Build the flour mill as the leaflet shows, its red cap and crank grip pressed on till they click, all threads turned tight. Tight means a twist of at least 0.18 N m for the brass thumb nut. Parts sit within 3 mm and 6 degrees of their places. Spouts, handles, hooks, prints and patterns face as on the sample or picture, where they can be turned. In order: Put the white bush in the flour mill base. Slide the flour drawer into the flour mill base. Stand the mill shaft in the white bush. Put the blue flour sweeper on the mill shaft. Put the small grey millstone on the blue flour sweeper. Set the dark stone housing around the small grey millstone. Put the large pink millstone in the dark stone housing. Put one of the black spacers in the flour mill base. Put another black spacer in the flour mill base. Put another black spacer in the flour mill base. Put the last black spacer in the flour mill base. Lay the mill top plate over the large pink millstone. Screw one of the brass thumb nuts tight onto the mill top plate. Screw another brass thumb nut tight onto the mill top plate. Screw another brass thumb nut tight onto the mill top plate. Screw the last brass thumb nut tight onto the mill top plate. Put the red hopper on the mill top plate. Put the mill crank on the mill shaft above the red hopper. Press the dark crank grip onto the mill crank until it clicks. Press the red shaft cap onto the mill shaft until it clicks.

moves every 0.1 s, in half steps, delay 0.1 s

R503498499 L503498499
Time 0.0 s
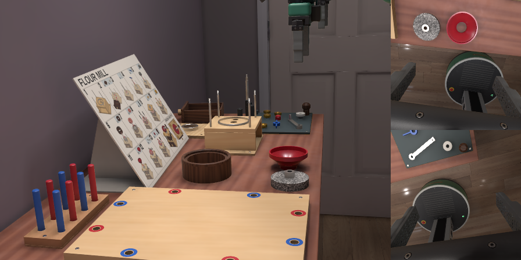C515 R604533677500600500532500595110e677491732 L561542554501600500532500595110e591498466

B503502501
B512507503
B524513506
B535519509
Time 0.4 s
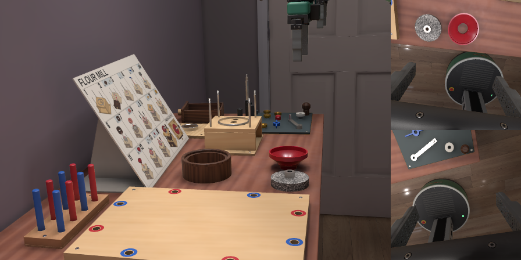C515 R601532676499600500532500595110e674491732 L559541552500600500532500595110e589498465

B544525511
B549528512
B551529513
B551529514
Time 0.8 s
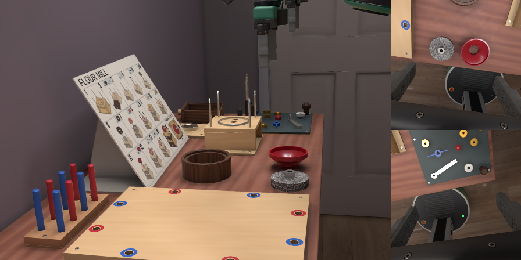C515 R574533668500600500528500596110e650491727 L537542543501600500528500596110e573498458

B547527513
B541523511
B532518508
B522512505
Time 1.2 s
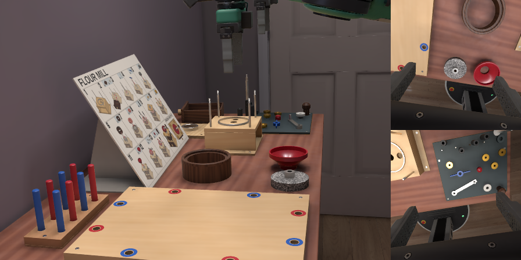C515 R550533658500600500525500597110e622491720 L516542532501600500525500597110e555498448

B510506503
hold
hold
hold
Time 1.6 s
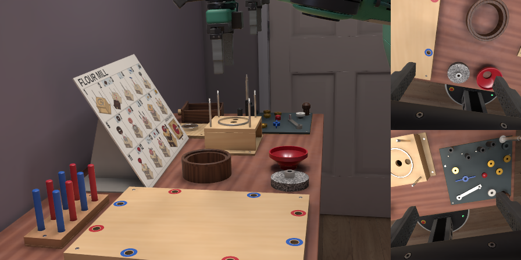C515 R545532656500600500524500597110e614491718 L513542530501600500524500597110e550498445

hold
hold
hold
hold
